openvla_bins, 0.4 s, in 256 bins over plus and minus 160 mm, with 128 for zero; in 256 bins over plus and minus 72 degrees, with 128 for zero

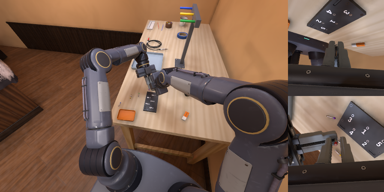R 51 -50 694, -24 13 96, 36 93 -4, 16. L 40 -56 721, 30 94 17, 90 -34 27, 5. Camera 626, 0 -62 -79

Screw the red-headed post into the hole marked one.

128 128 129 128 128 128 0 128 128 128 128 128 128 0
